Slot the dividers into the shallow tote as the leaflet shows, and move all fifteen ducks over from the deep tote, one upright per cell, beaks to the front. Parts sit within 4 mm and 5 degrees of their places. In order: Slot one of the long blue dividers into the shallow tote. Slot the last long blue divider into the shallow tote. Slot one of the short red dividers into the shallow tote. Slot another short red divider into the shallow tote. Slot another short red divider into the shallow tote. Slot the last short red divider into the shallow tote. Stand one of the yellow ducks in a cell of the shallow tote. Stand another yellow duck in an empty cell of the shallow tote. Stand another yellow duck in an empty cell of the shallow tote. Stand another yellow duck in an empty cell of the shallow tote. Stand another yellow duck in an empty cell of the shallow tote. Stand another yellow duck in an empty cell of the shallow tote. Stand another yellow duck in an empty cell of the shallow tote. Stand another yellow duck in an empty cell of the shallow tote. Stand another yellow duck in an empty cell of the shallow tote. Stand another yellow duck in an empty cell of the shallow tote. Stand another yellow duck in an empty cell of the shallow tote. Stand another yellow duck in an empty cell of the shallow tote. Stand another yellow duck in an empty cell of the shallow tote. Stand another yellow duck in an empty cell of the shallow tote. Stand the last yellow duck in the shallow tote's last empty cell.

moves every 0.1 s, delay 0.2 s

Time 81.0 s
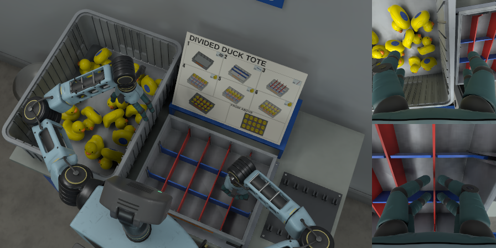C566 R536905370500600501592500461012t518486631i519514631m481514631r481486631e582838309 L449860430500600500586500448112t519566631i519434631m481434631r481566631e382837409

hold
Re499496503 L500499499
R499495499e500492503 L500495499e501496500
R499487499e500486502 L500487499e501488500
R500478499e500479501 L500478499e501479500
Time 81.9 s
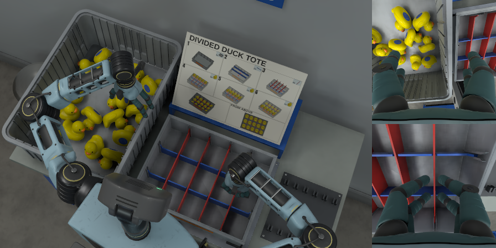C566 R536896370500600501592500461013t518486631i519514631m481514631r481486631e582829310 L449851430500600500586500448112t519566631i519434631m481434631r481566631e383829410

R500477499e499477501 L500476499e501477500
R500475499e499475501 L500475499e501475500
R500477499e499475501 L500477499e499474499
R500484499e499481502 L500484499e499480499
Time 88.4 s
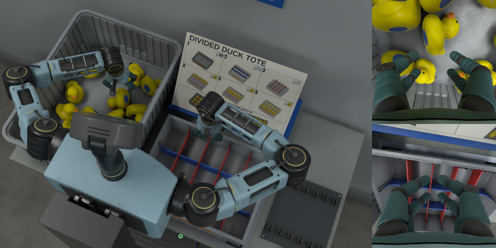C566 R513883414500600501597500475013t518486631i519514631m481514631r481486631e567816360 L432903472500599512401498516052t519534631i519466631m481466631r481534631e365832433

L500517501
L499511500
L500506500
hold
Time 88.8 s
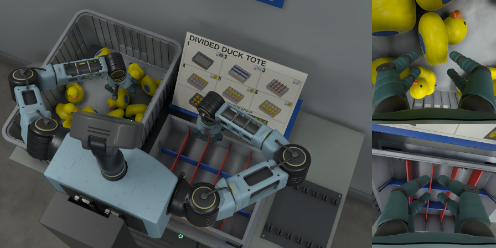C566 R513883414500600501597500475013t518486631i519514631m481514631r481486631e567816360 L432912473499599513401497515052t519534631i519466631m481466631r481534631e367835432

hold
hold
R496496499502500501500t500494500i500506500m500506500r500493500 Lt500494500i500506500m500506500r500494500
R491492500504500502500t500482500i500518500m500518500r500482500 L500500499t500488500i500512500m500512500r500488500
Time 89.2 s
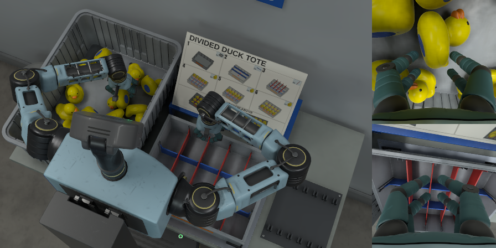C566 R513883413500600501597500475013t518485631i519514631m481514631r481486631e567816360 L432913473499599513401497516052t519534631i519466631m481466631r481534631e367835432

R483486502508501504500t500480500i500520500m500520500r500479500 Lt500488500i500512500m500512500r500488500
R476480503511501506500m500516500r500484500 L500501499t500488500i500513500m500513500r500488500
R470474504514502508500 L499500499t500499500i500505499m500503499r500497499
R466471504515502509500 L499498499t500495498i500513496m500508497r500492497
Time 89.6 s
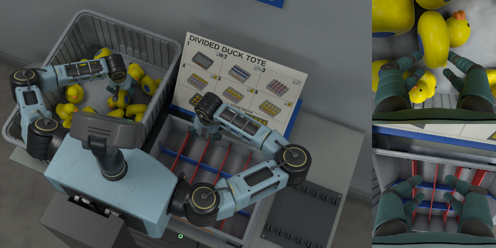C566 R508879415496600509596506474048t518467631i519532632m481532631r481468631e567815360 L432913473499599513401497516036t519525631i519473632m481477631r481523631e367835432

R464470506516502510500 L500491499t500490496i500521492m500513494r500487494
R463470506516502510500 L500481498500499500500t500488496r500487495
R463470508516501510500 L500465497497493497500t500484495i500522492m500513495r500488495
R463470510516501510500 L501452496493484492500t500484496i500522493m500507498r500493498
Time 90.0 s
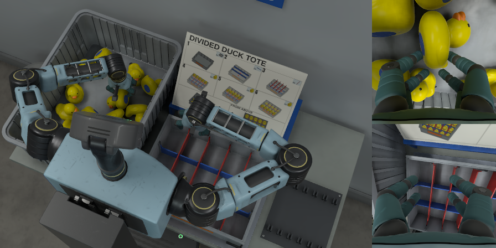C566 R496869418487595528594520474054t518465631i519535631m481535631r481465631e567814361 L432910473499599513401497515035t519526631i519475631m481489627r481512627e366834432

R463471512515501510500 L501446494486470486500t500485496
R463472514515502510500e489497517 L501447490478458481500r500498500e482483494
R463473514515502510500 L503450482471451480500e482486492
R463473514515501510500 L506453476467449481500e482489490
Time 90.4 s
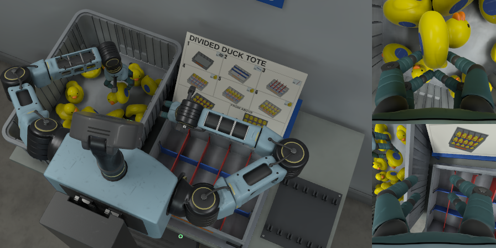C566 R481858424477585547591536478054t518465631i519535631m481535631r481465631e564813366 L432892470513599497403512477034t519525630i519474631m481493626r481507626e361829431

R462472512516501510500 L508455471463450485500e484491490
R462472510516501510500 L509457469459452488500e485492490
R462472507516501510500 L510457467455454491500e488492492
R463473505516501510500 L510458467452457494500
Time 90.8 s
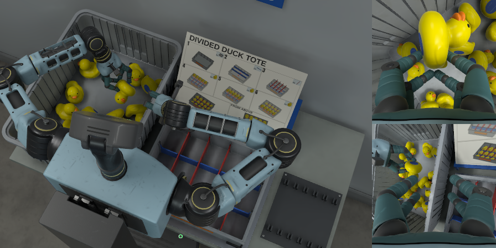C566 R470849429470574560586548484054t518465631i519535631m481535631r481465631e559813374 L435878461536590474431507428034t519525630i519474631m481494626r481507626e354825428

R467479503516501510500 L509460470452462497500
R473487501515501510500 L508464473455469500500
R483496500511501508500 L507472478463477501500
R491502500507500505500 L506480484473485501500
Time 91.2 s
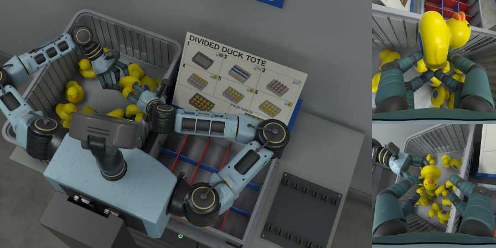C566 R458841431464558573581559493054t518465631i519535631m481535631r481465631e553816380 L438864450556568452470462412034t519524630i519474631m481494626r481507626e350823425

R497504500 L504488490484492500500
R499503500502500501500
L500498498497499500500
hold
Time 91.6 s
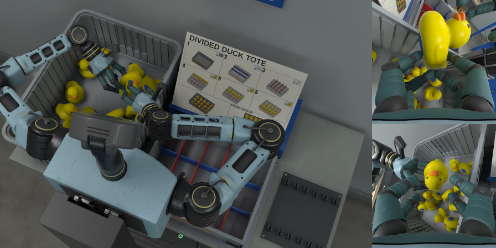C566 R455842432462552577578563496054t518465631i519535631m481535631r481465631e552819381 L439859446562556445483442421034t519524630i519474632m481494626r481507626e349823424

hold
R501499498
hold
hold
L501500498
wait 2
L501499498
hold
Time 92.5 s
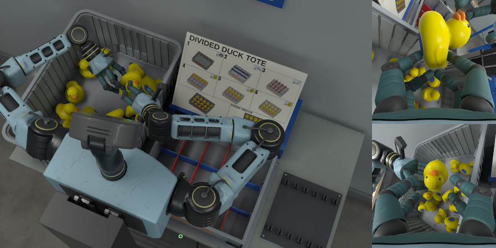C566 R455842432462552577578563496054t518465631i519535631m481535631r481465631e552819381 L439859445562556444483441421034t519524630i519474632m481494626r481507626e349823424

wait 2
R493507505500506500500t500505500i500495500m500495500r500505500
R487513511500511501500 Lt500487497i500524492
R485515514500510501500t500505500i500495500m500495500r500505500
R489512513t500505500i500495500m500495500r500505500
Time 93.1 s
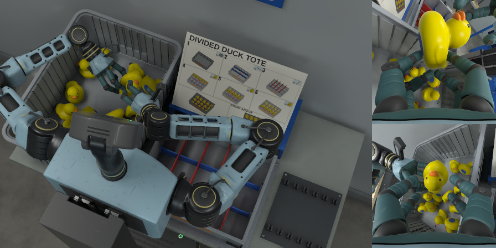C566 R453845435468552579577563490047t518469631i519531631m481532631r481468631e548821384 L439859445562556445483441421034t519525631i519474631m481494626r481507626e349823424

R494508510t500505500i500495500m500495500r500505500
R498505507t500505500i500494500m500495500r500505500
Rt500505500i500494500m500495500r500505500
R500501501t500505500i500494500m500495500r500505500
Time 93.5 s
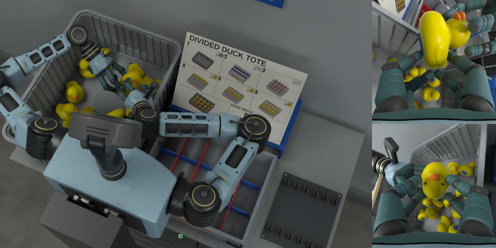C566 R451848439470551580577563488036t518474631i519526631m481527631r481473631e543823386 L439859445562556445483441421034t519525631i519474631m481494626r481507626e349823424

Rt500505500i500494500m500495500r500505500
Rt500505500i500497500m500495500r500505500
Rt500502499i500495498m500497499r500504499
Rt500507498i500487496m500489497r500511497
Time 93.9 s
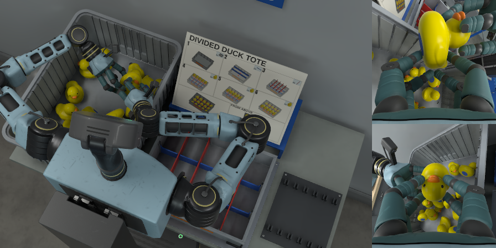C566 R450848439470551580577563488029t518478631i519523632m481524631r481477632e543823386 L439859445562556445483441421034t519525631i519474631m481494626r481507626e349823424

Rt500511495i500480492m500482493r500518493
Rt500513496i500479492m500480493r500520493
Rt500512496
Rt500507498i500486496m500488496r500513496
R501499497
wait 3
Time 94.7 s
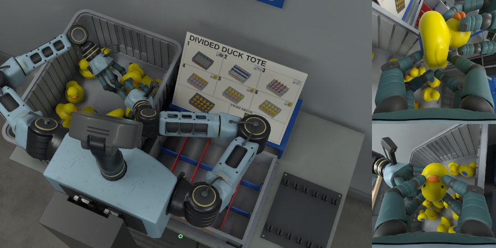C566 R450848439470551580577563488026t519479630i519521631m481522631r481478631e543823386 L439859445562556444483441421034t518525631i519474631m481494626r481507626e349823424

Lt500489497i500518494m500501499
L500499500t500496500i500506499m500501500r500499500
Lt500501500i500499500m500499500r500501500
R502500498 Lt500503500i500497500m500497500r500503500
R507501494 L497496502t500505500i500495500m500495501r500505501
R515504489498503502500 L492492506501500500500t500511499i500489499m500479503r500520503
R525507485491511510500e519509485 L484486513505503499500t500512499i500493499m500478504r500522504
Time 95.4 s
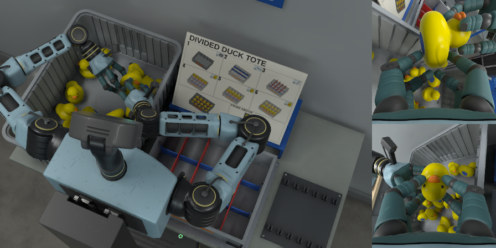C566 R451848439470551580577563488026t519479630i519521631m481522631r481478631e543824386 L439859446562556444483441421041t518529631i519472632m481491626r481509626e349823424

R533509485482520520500e520514480 L479482520511507499500t500506500m500480504r500520504
R539510487475531528500t500508498i500484495m500485496r500515495 L482490529520515498500t500498500m500488502r500512502
R542511490471539533500t500510497i500482493m500483494r500517494 L489503537528522498500m500493501
R545513491470545534500t499511497i500480493m500481494r500519493 L498519542532526498500i500501500r500503500
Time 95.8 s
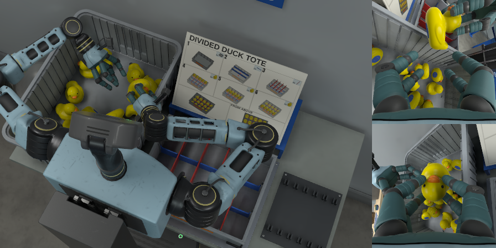C566 R461851434475559577558573463026t519479630i519521631m481522631r481478631e550828379 L432854453559561447475450417056t518538631i519465631m481470631r481531631e350821425

R546515490470549533500 L505528543532528498500r500502500
R547519486472552531500 L509534542530529499500
R548521484474554529500e508522475 L510536542529530501500
R549524481477557527500e508520474 L511537542528531502500
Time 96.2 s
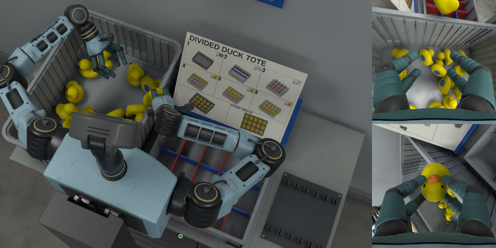C566 R479858429488577563486561422025t519479630i519520631m481521631r481478631e553837371 L433864470544578455443486419053t518535631i519466631m481466631r481534631e361825432

R549525480479559524500e508519473 L511537542527532503500
R549527478481561521500e511510474 L511537542526534504500
R550527477482562519500e515499476 L511538540524534504500
R550526474485563516500e517495475 L510540530521533505500
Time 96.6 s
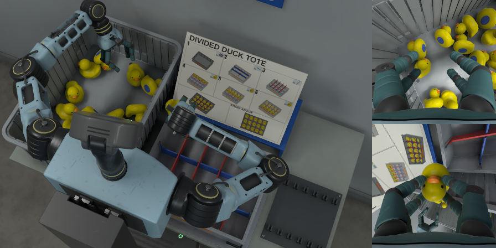C566 R493865422499588548428533439025t519479630i519520631m481521631r481478631e556843361 L436876483530589465419505442053t518535631i519466631m481466631r481534631e376827439

R549526470487564513500e514499472 L510540519518528505500
R544526466489561509500 L507533508513519504500
R539525464492555506500 L505524501508510503500
R528522468494540503500 L502514498
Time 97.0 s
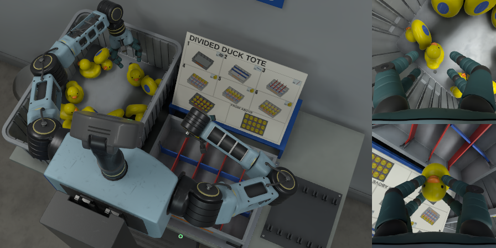C566 R510875412512595529401512502025t519479630i519520631m481521631r481478631e562843351 L440890492517596476404510474053t518535631i519466631m481466631r481534631e387829441

R519518476497526501500 L501507498
R510512486498513500500
Rt500509497i501484494m501485494r501516494
Rt500507498i501487496m501488496r501513496
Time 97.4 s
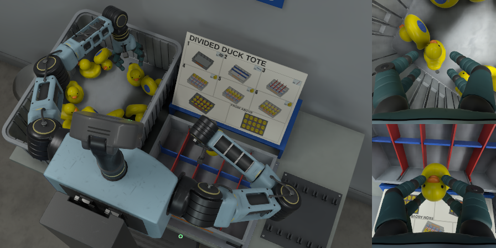C566 R518882402518597519409510539025t519479630i519520631m481521631r481478631e563844342 L440893492515597479403510477053t518535631i519466631m481466631r481534631e388830441

hold
hold
Rm501488496
hold
R499499499 L499499499
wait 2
L499499499500501500500
hold
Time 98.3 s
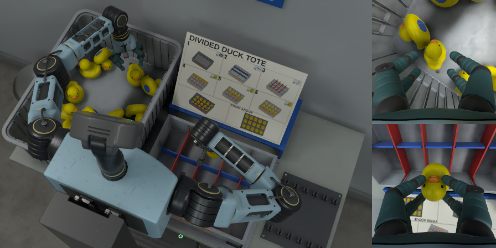C566 R518882402518597518409510540025t519479630i519521631m481522631r481478631e563844342 L440893492515597479403510477053t518535631i519466631m481466631r481534631e388830441

L500499499
hold
R500504499 Lt500498500i500503500m500503500r500497500
R499512499 Lt500493499i500510499m500510499r500490499
R499523499 L500500498t500497500i500504500m500504500r500496500
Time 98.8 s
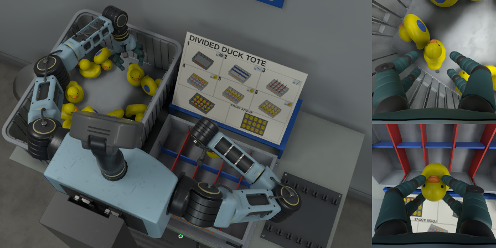C566 R518882402518597518409510540025t519479630i519521631m481522631r481478631e563845342 L440893492514597479403510478052t518535631i519466631m481466631r481534631e388830441

R499533499 L500501498t500492499i500511498m500511498r500489498
R500538498501500500500 L500504498t500501501i500497501m500497501r500503501
R500539498t499509497i501485494m501485495r501516494 L501508496500499500500
R500536498t499510497i501483494m501483494r501518494 L503517494t500504501i500494501m500494501r500506501
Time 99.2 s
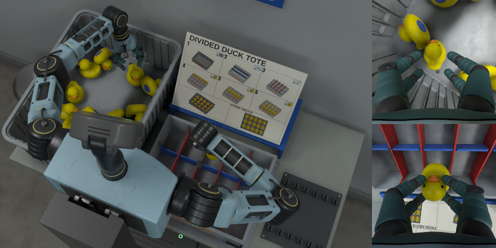C566 R518893402519597518409510540025t519479630i519521631m481522631r481478631e562847339 L440894492514597479403510478037t518528630i519474630m481475630r481525630e388830441

R499532499t499511496i501481492m501482493r501519492 L505527492500499500500
R499527499i501481493m501482494r501519493 L505531491
R500521499i501481493m501482494r501519493 L504527493
R500515499t500507498i501487496m501488496r501513496 L503520494
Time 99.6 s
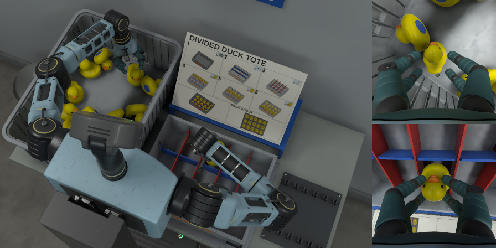C566 R518903402519597518409510540025t518479630i519520631m481522631r481479631e560850337 L441901490515597479403510477046t518531631i519469631m481469631r481531631e390834440

R500510499i501487496m501487496r501513496 L502513495
Ri501487496m501487496r501513496 L501508497
R500502499i501486496m501487496r501513496
Rt499508498i501485495m501485495r501516495
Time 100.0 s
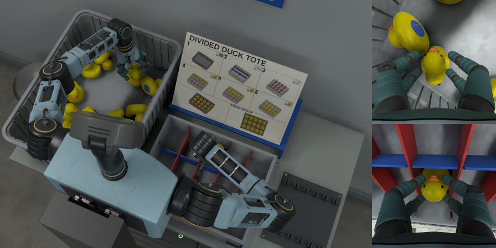C566 R518909402519596519409510540025t519479630i519521631m481522631r481478631e560851336 L442908488515597479403510477047t518531631i519468631m481469631r481531631e391836439

Rt499510497i501483494m501484494r501518494
Rt499511497i501481493m501482494r501520493
Ri501481493m501482494r501519493
Rt500508498i501486495m501486496r501515495 Lt500494500i500506500m500506500r500494500
R500502499t500503500i500495499m500495499r500505499 Lt500488500i500512500m500512500r500488500
Rt500499500i500501500m500501500r500499500 L500500498t500488500i500512500m500512500r500488500
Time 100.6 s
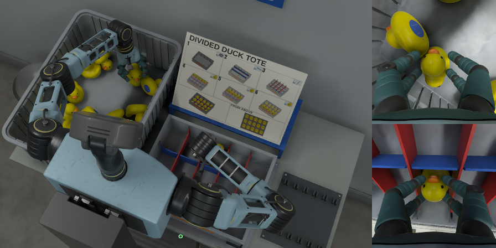C566 R518909402519596519409510540025t519479630i519520631m481521630r481478631e560850336 L443908488515597479403510477042t518529631i519470631m481471631r481529631e391836439

Rt500497500i500503500m500503500r500497500 L500501498t500497500i500503500m500502500r500498500
R500501499t500497500i500504500m500504500r500497500 Lt500497498i500505498m500507498r500494498
R499496498 Lt500493497i500512496m500514495r500488496
R498488497 L500498499t500488495i500519493m500521492r500480493
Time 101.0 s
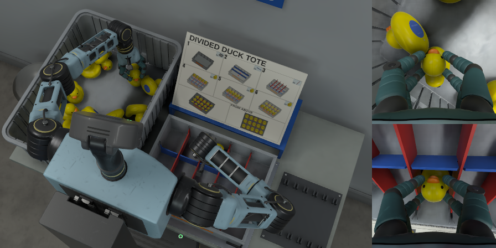C566 R518909402519596519409510540031t519476631i519523631m481524631r481475631e560851336 L443908488515597479403510477029t519522631i519477631m481476631r481523631e391836439

R496477495500500501500t500499500i500502500 L499490500m500519493e497493502
R495467494500500502500t500499500i500502500r500499500e507490504 L498480501i500516494
R499459496500499505500t500498500 L497463501t500490497
R506455501499498508500m500501500 L499448500
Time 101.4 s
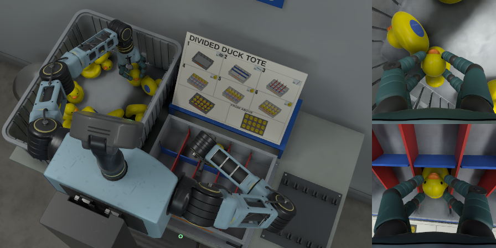C566 R517903401517597519409509540034t519475631i519526631m481526631r481474631e561849336 L442906488515597479403510477025t519520630i519479630m481478631r481522631e390835440

R516455504499498510500 L504436494500503500500
R524456507499498511500 L511429486500506500500
R528457507499498512500 L518429476500509500500
R530457506499498512500 L525431468500511500500
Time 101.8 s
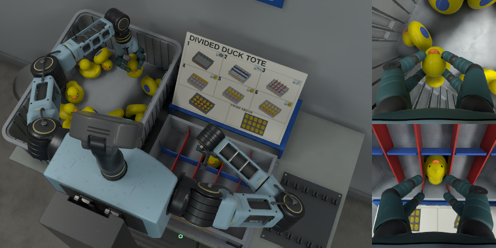C566 R522886402505598519407498538037t519473631i519526631m481527631r481474631e566840334 L444883486514597479402510481025t519520630i519479630m481478630r481522631e385828441

R530457507499498512500 L529436461499512500500e504479506
R530458508500498511500 L534441457499512500500
R528460508500498510500 L538454450499512500500
R525464508500498509500 L543467444499512500500
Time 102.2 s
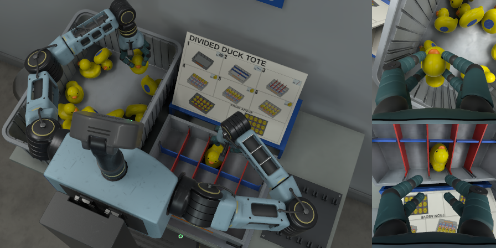C566 R532871404491598518408485535037t519473631i519526631m481527631r481473631e571830328 L454861473511597478401510494025t519520630i519479630m481478630r481522631e384821443

R519472506500498507500 L547482439499513500500
R513481504500499505500 L549492437499512500500
R507489502 L550499436499512500500
R503495500500500501500 L549504436499512500500e540505500
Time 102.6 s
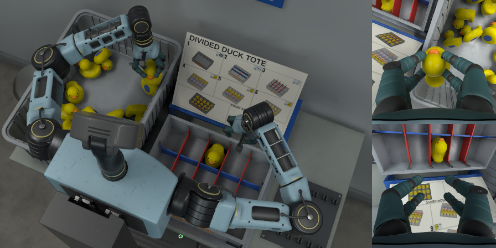C566 R538862406482597518409477533037t519473631i519526631m481527631r481473631e572825326 L469855452507597477401509509025t519520630i519479630m481478630r481522631e392820444

L548514438499512500500e543506498
L546525440499512499500
L543536443499512499500
L540543447499512499500
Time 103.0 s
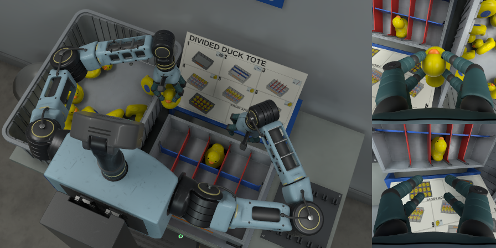C566 R539861406482597518409476533037t519473631i519526631m481527631r481473631e572825326 L485861430503597476403509523025t519520630i519479630m481478630r481522631e407822443

L535546453499511499500
L530545460499509499500
L522537470499507498500
L515527479
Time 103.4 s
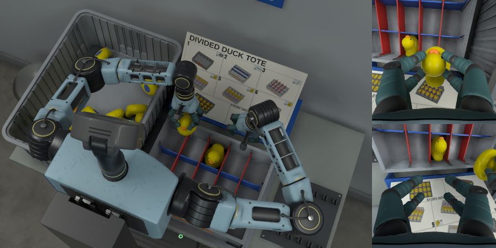C566 R539861406482597518409476533037t519473631i519526631m481527631r481473631e572825326 L497876415499597474407509535025t519520630i519479630m481478630r481522631e420829438

L508516488
L503507494500501499500
hold
hold
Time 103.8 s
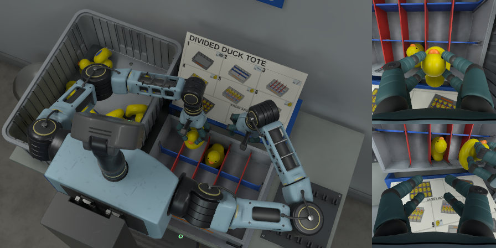C566 R539861406482597518409476533037t519473631i519526631m481527631r481473631e572825326 L500882411500597474408510537025t519520630i519479630m481478630r481522631e424833435

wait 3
R498500500 L498500500
hold
hold
Lt499491498i501516495m501518494r501481493
hold
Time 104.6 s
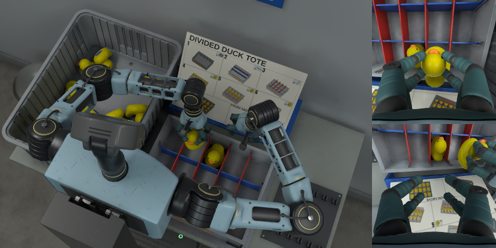C566 R539861407482597518409476533037t519473631i519526631m481527631r481473631e572825326 L500882411500597474408510538025t519520630i519479630m481478630r481522631e424833435

hold
L498507499
L498516499501501499500
L497528499
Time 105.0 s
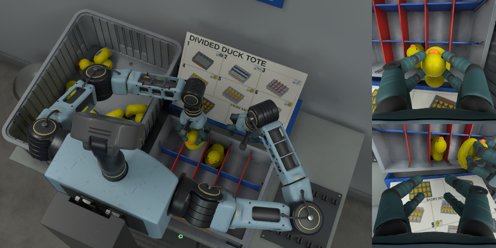C566 R539861407482597518409476533037t519473631i519526631m481527631r481473631e572825326 L500883411500597474408510538025t519521630i519479630m481478631r481522631e424833435

L497535499502501499500
L498539499
L499538499
L499534499e501509494
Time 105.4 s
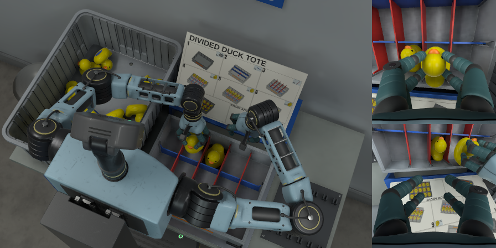C566 R539861407482597518409476533037t519473631i519526631m481527631r481473631e572825326 L499896410500597475408510539025t519521630i519479630m481478631r481522631e423838433

L498529499
L498522500
L499517500
L499512499
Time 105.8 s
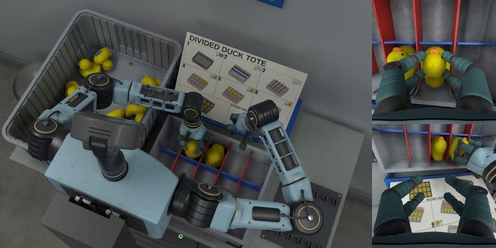C566 R539861407482597518409476533037t519473631i519526631m481527631r481473631e572825326 L499905410500597475408510539025t519521630i519479630m481478631r481522631e423841431

L499508499
hold
hold
hold
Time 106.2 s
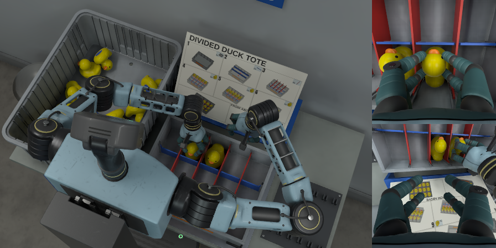C566 R539861407482597518409476533037t519473631i519526631m481527631r481473631e572825326 L499908410500597475408510539025t519521630i519479630m481478631r481521631e424842430

Lt500493498i501512496m501514495r501486495
L499503500t500498500i500504499m500505499r500495499
Lt500501500i500499500m500499500r500501500
L498501500t500503500i500497500m500497500r500503500
L498494502t500505500i500495500m500495500r500505500
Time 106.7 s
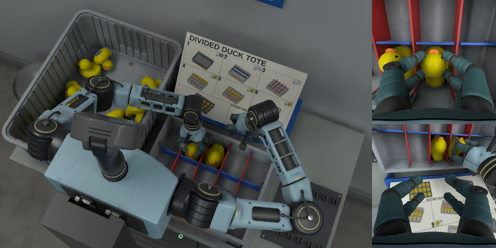C566 R539861407482597518409476533037t519473631i519526631m481527631r481473631e572825326 L499908410500597475408510539027t519521631i519478630m481477631r481522631e424842430

L497483505t500507500i500494500m500494500r500506500
L495466510500498500500i500494500m500495500r500505500
L492452516500495500500i500497500m500498500
L485442524500490501500r500501500
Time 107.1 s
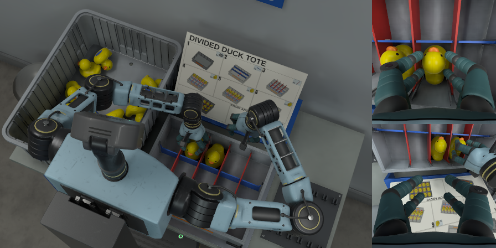C566 R539861407482597518409476533037t519473631i519526631m481527631r481473631e572825326 L499903412501597476408510538039t519528631i519472631m481472631r481528631e422840432

L478438531501485501500
L472437537501482501500
L468438540500481502500e467472517
L465440543500480502500e467470515
